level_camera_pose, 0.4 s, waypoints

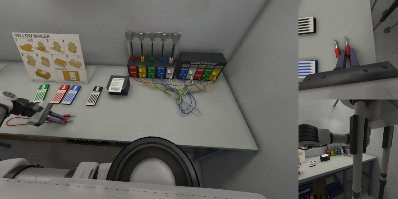R -476 563 268, 51 86 3, 6 0 -100, 13. Base. Head 4 54. Camera 583, 0 81 59, 100 0 0
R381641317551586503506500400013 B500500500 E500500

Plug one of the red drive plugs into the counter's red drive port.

R383620317550586500499500400000 E499500
